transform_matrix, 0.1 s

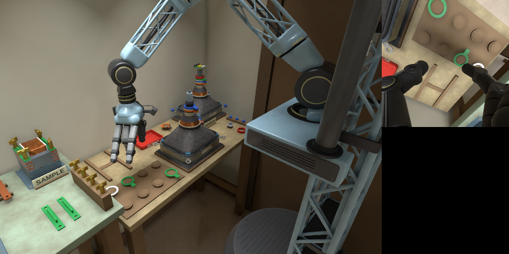R 503 456 151, -6 -4 -100, -55 83 0, 63, tips 0 -44 176, 30 124 157, 0 42 178, -30 122 159. Camera -208 834 646, 64 -60 -48, -69 -73 -1
matrix: -0.832 -0.552 -0.056 0.503 -0.550 0.834 -0.041 0.456 0.069 -0.003 -0.998 0.151; gripper: 0.063; thumb: 0.000 -0.044 0.176; index: 0.030 0.124 0.157; middle: 0.000 0.042 0.178; ring: -0.030 0.122 0.159

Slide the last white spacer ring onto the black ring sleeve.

matrix: -0.647 -0.762 -0.029 0.501 -0.761 0.648 -0.034 0.485 0.045 0.001 -0.999 0.133; gripper: 0.064; thumb: 0.000 -0.045 0.176; index: 0.030 0.124 0.158; ring: -0.030 0.125 0.156
